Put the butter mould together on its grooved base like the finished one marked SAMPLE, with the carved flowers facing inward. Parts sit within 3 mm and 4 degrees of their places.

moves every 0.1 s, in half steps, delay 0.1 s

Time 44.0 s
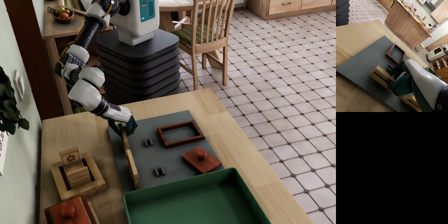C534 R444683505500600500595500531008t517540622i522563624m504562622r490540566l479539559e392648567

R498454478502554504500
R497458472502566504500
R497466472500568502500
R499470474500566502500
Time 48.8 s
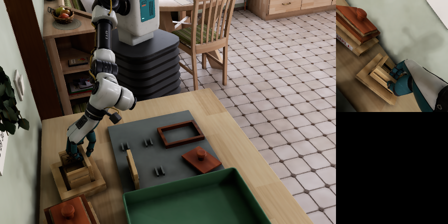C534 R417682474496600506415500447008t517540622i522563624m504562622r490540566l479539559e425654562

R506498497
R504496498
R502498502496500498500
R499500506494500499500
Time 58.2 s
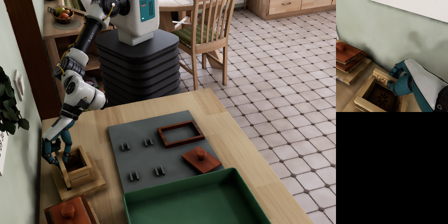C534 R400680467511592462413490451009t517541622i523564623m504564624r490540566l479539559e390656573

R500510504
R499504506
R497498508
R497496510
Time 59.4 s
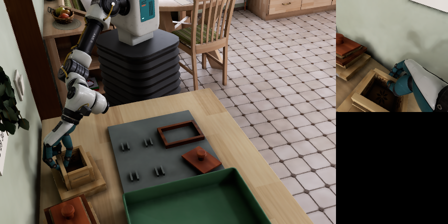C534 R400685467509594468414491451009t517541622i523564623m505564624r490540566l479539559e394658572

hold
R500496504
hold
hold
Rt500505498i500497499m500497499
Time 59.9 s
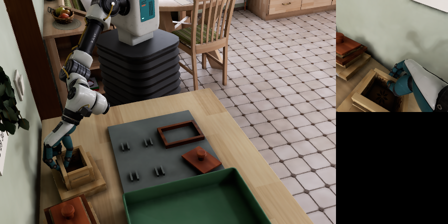C534 R400685467508594468414491450009t517540622i523564623m505564624r490540566l479539559e395658572

Rt500499500i500499500m500499500
Rt500498500i500502500m500502500
R500492502t500496500i500504500m500505500
R500476504t499488501i500508501m500508501
R507458507500498500500t499486502i501509502m501505501
R526448517504490504500t498488502i501505502
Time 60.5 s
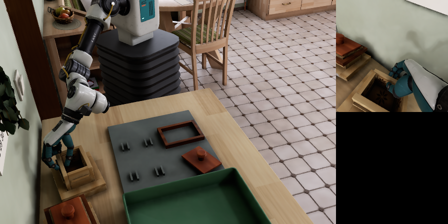C534 R401681467508594468414491450026t516530623i523572624m505571624r490540566l479539559e394657571

R549450529509480509500t499493501i501499501
R581466546516468514500t499496501i500498501m501501501
R605486557518458516500
R617500564518454516500
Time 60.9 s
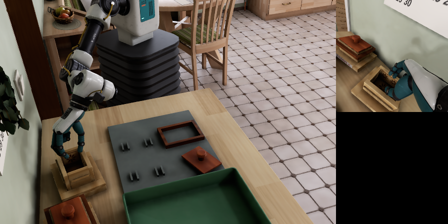C534 R412675473506597476423489437034t515523624i524572625m506572625r490540566l479539559e396657571

R618504566516454514500t500499500
R618508566513454511500
R616510566511454509500
R616514566509454507500
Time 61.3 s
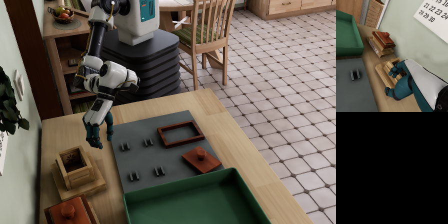C534 R435677486503599488447491415035t515522625i523572626m506572625r490540566l479539559e406666574

R613516564507454505500
R614520566507454505500
R614520566504454504500
R614520566504454504500
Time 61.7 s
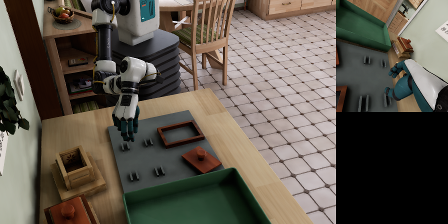C534 R457681498501600493476493403036t515522625i523572626m506572625r490540566l479539559e421676581

R614520566502456502500
R614522566502456502500
R611522565500456502500
R595518558500462502500
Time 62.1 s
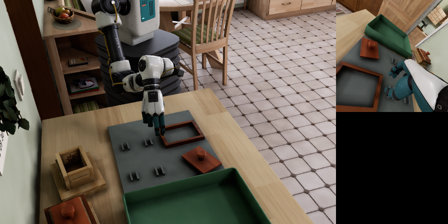C534 R480686511501600495507495400036t515522625i523572626m506572625r490540566l479539559e439682592

R580518550500468500500
R556518534500478500500
R535518522500484500500
R515512512
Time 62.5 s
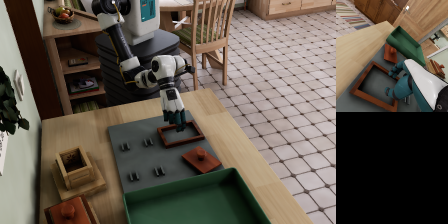C534 R495690519501600495527495404036t515522625i523572626m506572625r490540566l479539559e451684603

hold
hold
hold
Rt500498500i500503500
R500496502t500485501i500518499m500510500r500500506l500500501
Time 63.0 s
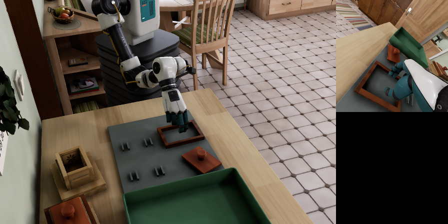C534 R495691520501600495529495404036t515522625i523572626m506572625r490540566l479539559e451684603

Rt500465497i500535494m500528497r499507527l500500515
Rt500451487i498550484m499546490r496544548l497519540
Rt498458483i497537485m498543486r495581535l492561540
Rt499474484m498532485r498582512l490582513
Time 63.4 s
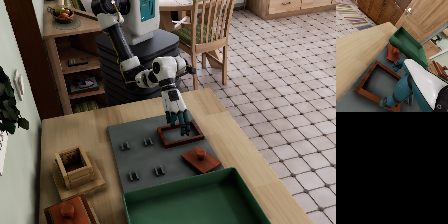C534 R495691520501600495529495404096t515482620i523614617m506607621r485559606l478544588e451684603

Rt500490491i499510493r501552492l490567487
Rt501496495r503518492l499529483
Rt501498498r502506496l501509491
R500498502t501507507i500489510m500488510r502490509l504492507
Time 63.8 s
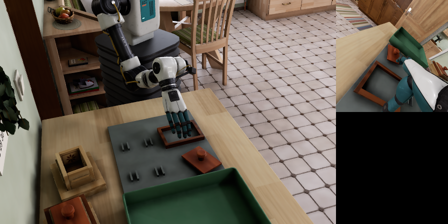C534 R495691520501600495529495404096t515464607i521629607m504630608r486628606l469621589e451684603

R500502502t500512510i500488510m500488510r500489509l502492508
R500508502i500486510m500488509r500488509l502491508
R500512502t500509506r500494504
R500514504t500504503i500498501m499500500
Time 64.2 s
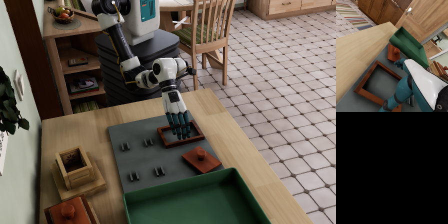C534 R496693520501600495529495404096t515475615i521617618m504618618r487617615l472613596e451684604

R500518504t500497498i500498501m500499500
R500518504t500493496i500499501m500498502
R500518502t500499499
R500514502t500503501
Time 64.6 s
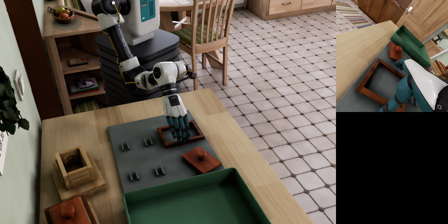C534 R496696520501600495529495404096t515473615i521614619m504616620r488616617l472612596e450685605

R500512502t500504502
R500508502t500504502
R500506502t500504502i500497501m500498500
Rt500499500i501500500m500500499
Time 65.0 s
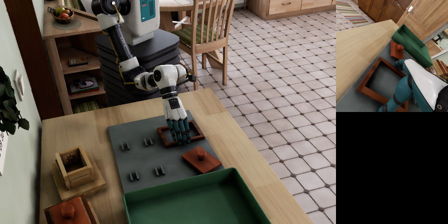C534 R496700519501600495529495404096t515479618i521614620m504614621r488616617l472612596e449686606

Rt500500501i500501500
Rm500501500
Rt500501500
hold
Ri501498502m500498502r499498502
Ri501494503m500494502r499494502
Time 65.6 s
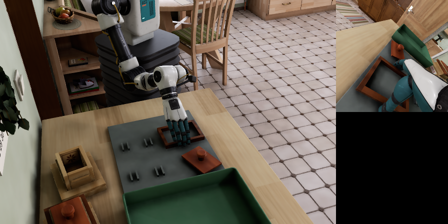C534 R496700520501600495529495404096t515479618i521615620m504615621r488616617l472612596e449686606

Rm499494501r498494502
Ri501494502m499494501r499494502
Ri501494502m500494501r499494502
Ri501494502m500494501r500494502
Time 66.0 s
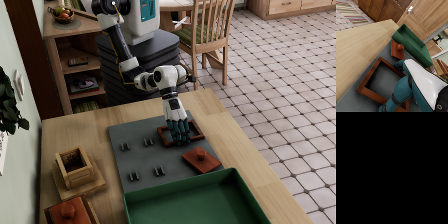C534 R496700519501600495528495404096t515479618i522609622m503609622r486610619l472612596e449686606

Ri501494502m500494501r500494502
R500498504i500494502m500494501r500494501
Ri499494502m500494501r500494501
hold
Rt499502501r500496501
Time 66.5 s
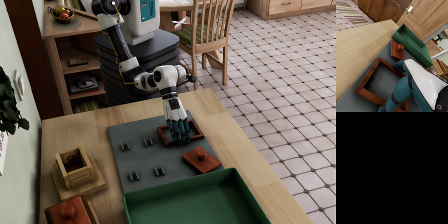C534 R496700520501600495528495404096t516477617i522605624m503604623r486603621l472612596e449686606

Rt498502501
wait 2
R498482502500502500500
R492464499500504500500
R470450483500514498500
R444448468502524500500
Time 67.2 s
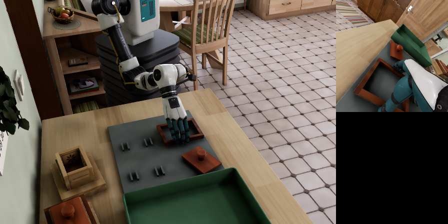C534 R495697519501600495527495404096t516476617i522604624m503603624r486603621l472612596e449685605

R419450454502536500500
R404450446504544500500
R397454443502548500500
R397456441502548502500
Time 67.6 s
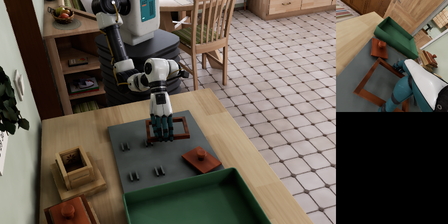C534 R478687510501600497502497400096t516476617i522604624m503603624r486603621l472612596e439681591

R395462443502548502500
R393462441502550502500
R395466443500548502500
R393468441500550502500
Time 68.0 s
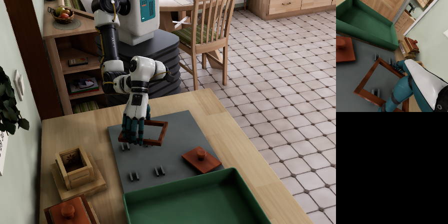C534 R460681500500600498473498404096t516476617i522604624m503603624r486603621l472612596e430676582

R393472441498550502500
R393474441498548502500
R391478439498548502500
R393482439498548502500
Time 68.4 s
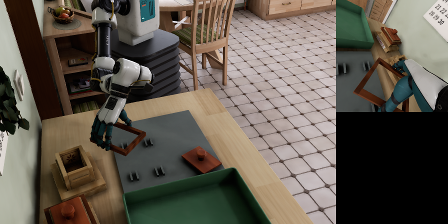C534 R436676486498600499440498420096t516476617i522604624m503603624r486603621l472612596e420664570

R395486441498548502500
R400488444496546502500
R413492453496540502500
R428498463496532504500
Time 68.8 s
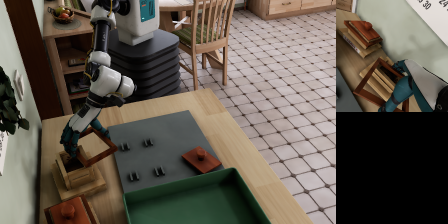C534 R418674476498600499420497440096t516476617i522604624m503603624r486603621l472612596e419656564

R453504477498520502500
R475508489498512502500
R490504497
R498500502
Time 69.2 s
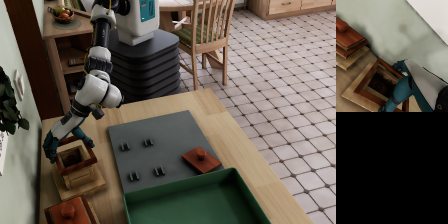C534 R407676470496600499411496455096t516476617i522604624m503603624r486603621l472612596e421650560

hold
hold
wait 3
R500498502498500498500
R500502502496500498500
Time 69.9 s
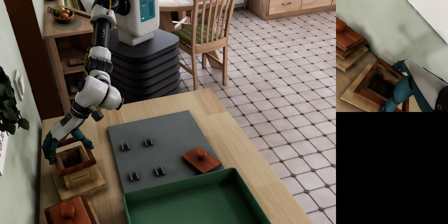C534 R407676469496600498411495455096t516476617i522604624m503603624r486603621l472612596e421650560

R500506502494500499500
R500506504
R500506504
R500508504
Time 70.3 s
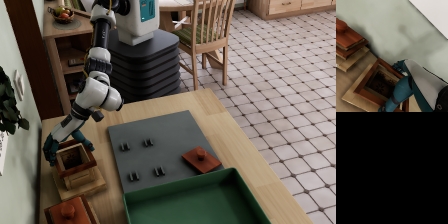C534 R407678469496600495411495455096t516476617i522604624m503603624r486603621l472612596e420651561

R500512504
R500512504
R500512504
R500514502
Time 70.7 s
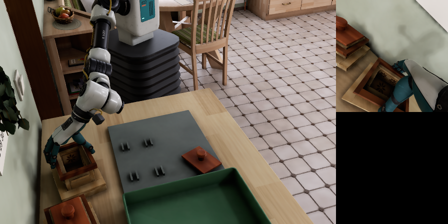C534 R407681469496600495411495455096t516476617i522604624m503603624r486603621l472612596e420653562

R498516502
R498516504
R500510504
R500502504
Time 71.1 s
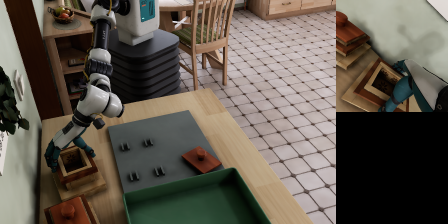C534 R406685469496600495411495455096t516476617i522604624m503603624r486603621l472612596e420654562

hold
hold
Rt499502500i500498500m500498500r500498500
Rt500501500i500499500m500500501r500500501
Rt499498499i500501500m500502500r500502500l500502498
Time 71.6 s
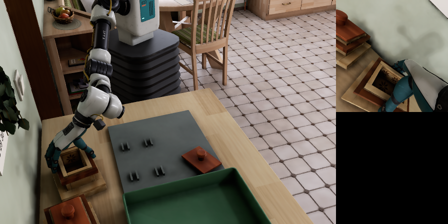C534 R407685469496600495411494455096t516476617i522604624m503603623r486603621l472612596e420654562

Rt499495497m500504500l500503497
Rt501491494i500511495m500515494r500516493l499509492
Rt501486485i499526481m501523486r501524485l498511490
Rt499491490i499525481m501518487
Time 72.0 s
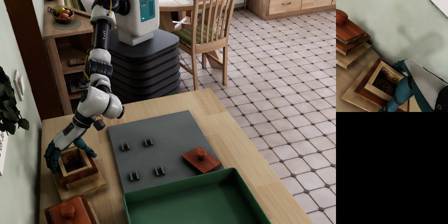C534 R407685469496600495411495455096t516472614i522607623m503609623r486607620l472616593e420654562

Rt498496495i499514489m501510492r501511491l499505494
Ri500504496m500506495r501506495
R500486504t500508508i500487510m500490509r501489509l502489511
R502468504t500513510i500487510m500489509l502489511
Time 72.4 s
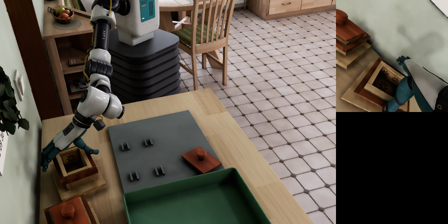C534 R407685469496600495411495455096t515463606i521630607m504628609r487629606l469625584e420654562

R519456506500496500500i500488510m500488509r500488509l502489511
R547454511502486500500t500509506i500489508m500487508r500487508l501489509
R580468514504474500500t500505504i500488508m500488507r500488506l500490508
R606478517504464500500t500504503i500486507m500488505r500488505l500490507
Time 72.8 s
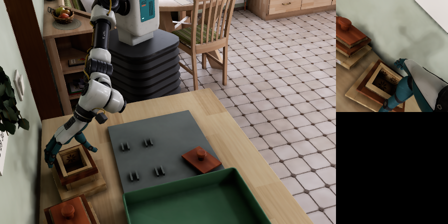C534 R410679469497600496412495452096t515476616i521617618m504615620r488615617l472612597e421653562

R623492517504460498500t500503502i500485505m500488502r500488502l500489506
R627496519504458498500t500504502i500488502m500489500r500487501l501491505
R629496518502458498500t500508504i500489500m500488500r500488500l501491504
R627496519502458500500t500509505i500489500m500488500r500488500l501492503
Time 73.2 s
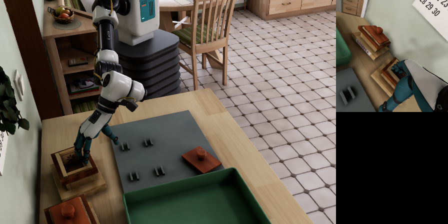C534 R433677472498600498427497431096t515481619i521598626m504599625r488599622l472598606e430657564

R626498517502458500500t500511504i500489500m500488500r500489500l500489502
R624498517502458500500t500512502i500489500m500490500r500495500l499495501
R627500519502458498500t500515501i500496500m500495500r500495500
R625502519500458498500i500496500m500497500r500496500l500499499
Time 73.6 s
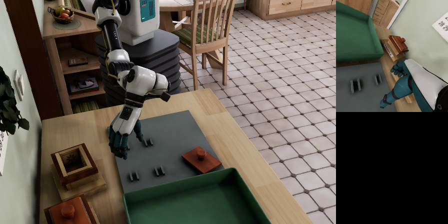C534 R461677475499600499453499412073t515495625i521583625m504584625r488586622l472585610e447658568

R625502519500458498500t500509499
R627504519500458500500t500510500i500498500
R624502517500460500500t500504500i500497500m500498500
R623504517500460500500t500504500i500500499m500499500
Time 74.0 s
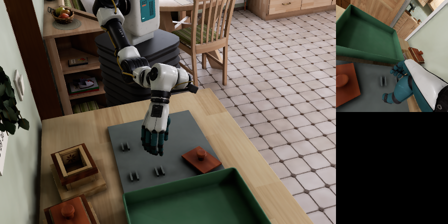C534 R486679478499600499480499402058t515508624i521581626m504582625r488582622l473584609e460655572

R612504516500462498500t500503500i500498500m500499500
R596506516500468498500t500509500i500497500m500498500
R572508512500476498500t500502500i500501500m500501500
R549510509500484498500i500502500m500501500
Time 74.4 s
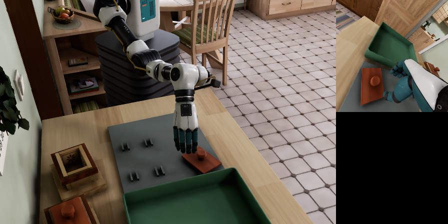C534 R505680480499600500502500400053t515512624i521579625m504581625r488582622l473584609e467650573

R527508507500490498500
R511502505
R502498504
hold
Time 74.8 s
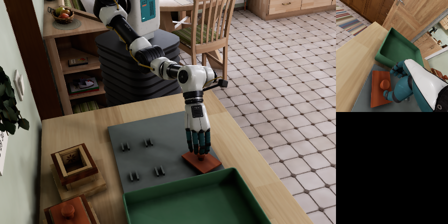C534 R512682481500600500510500401054t515513624i521581625m504581625r488582622l473584609e470648574

hold
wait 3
R498508504500500502500
R498520504
R498532504
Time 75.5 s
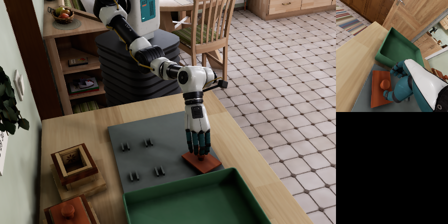C534 R512684481500600500510500400054t515512624i521581625m504581625r488582622l473584609e470648574

R500532502
R498528504
R500520504
hold
